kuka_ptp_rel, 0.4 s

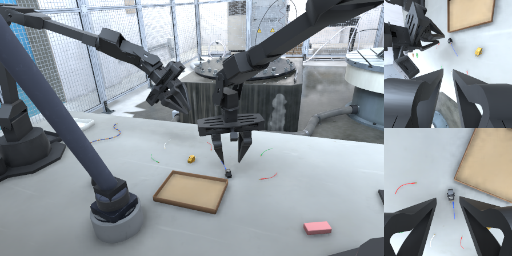R joints 60 12 108 -1 59 24, 255 -137 895, 2 1 -100, -59 81 -1, 36. L joints 53 10 104 45 33 27, 300 15 988, 5 -72 -70, -7 69 -72, 15. Camera -251 -371 1240, 75 51 -42, 53 -84 -7

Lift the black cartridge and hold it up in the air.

R: PTP_REL {A1 0.25, A2 1.78, A3 0.27, A4 0.06, A5 -2.52, A6 -1.20}
L: PTP_REL {A1 -1.58, A2 -1.26, A3 6.03, A4 21.91, A5 -4.89, A6 -19.49}
